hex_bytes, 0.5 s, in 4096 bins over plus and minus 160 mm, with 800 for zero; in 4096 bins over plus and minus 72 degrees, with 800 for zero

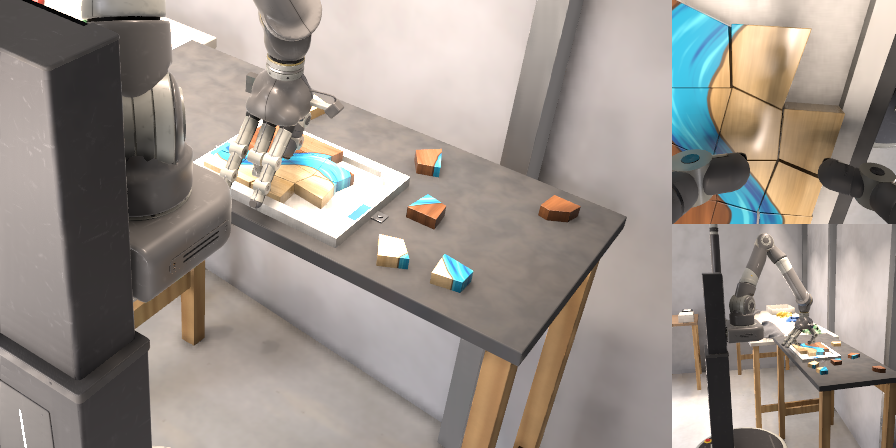R -24 869 1342, -2 100 2, -44 1 -90, 46, tips 0 -36 158, 30 125 157, 0 34 160, -30 124 157. Base. Camera 926, 5 59 81, 100 -9 0

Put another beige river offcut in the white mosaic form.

6801E77B77EF80F49AB16800800800800800800800800800800800800800800800
